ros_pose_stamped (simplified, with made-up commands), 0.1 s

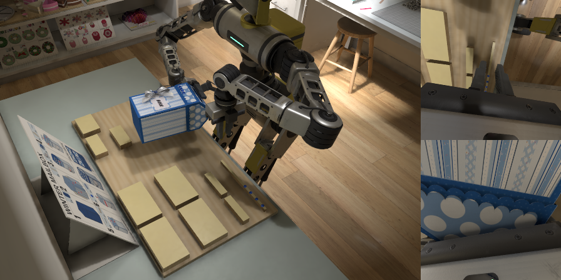R 295 32 140, 19 98 1, 38 -7 -92, 105. L 307 209 176, 0 0 -100, -100 9 0, 19. Base. Camera 854 924 1018, -41 -59 -70, -83 56 2
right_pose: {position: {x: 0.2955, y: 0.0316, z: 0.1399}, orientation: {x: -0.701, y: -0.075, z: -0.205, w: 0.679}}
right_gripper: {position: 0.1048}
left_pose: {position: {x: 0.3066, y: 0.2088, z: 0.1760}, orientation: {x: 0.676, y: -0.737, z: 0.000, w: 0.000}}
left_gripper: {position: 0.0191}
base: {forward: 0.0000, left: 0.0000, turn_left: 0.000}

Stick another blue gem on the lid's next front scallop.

right_pose: {position: {x: 0.2954, y: 0.0319, z: 0.1399}, orientation: {x: -0.701, y: -0.075, z: -0.205, w: 0.679}}
right_gripper: {position: 0.0700}
left_pose: {position: {x: 0.3035, y: 0.2546, z: 0.1380}, orientation: {x: 0.685, y: -0.728, z: 0.000, w: -0.004}}
base: {forward: -0.0001, left: 0.0000, turn_left: 0.000}
